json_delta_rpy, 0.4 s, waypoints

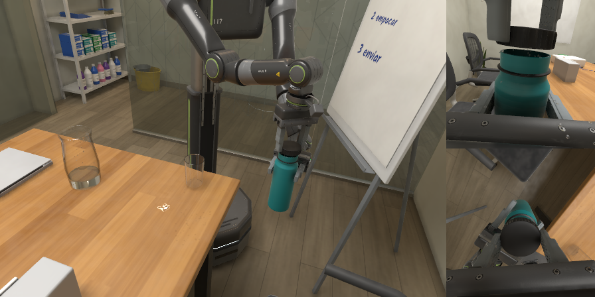R 637 -60 263, 0 0 -100, -13 -99 0, 60. L 649 -74 179, 62 -78 0, -78 -62 0, 67. Camera 1181 -563 665, -76 41 -51, 44 90 6

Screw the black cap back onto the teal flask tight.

{"right": {"position": {"x": -0.9, "y": -1.2, "z": -1.4}, "grip": 0.45}, "left": {"position": {"x": 0.0, "y": -0.1, "z": 0.8}, "rotation": {"roll": 0.1, "pitch": 0.0, "yaw": 0.0}, "grip": 0.52}}
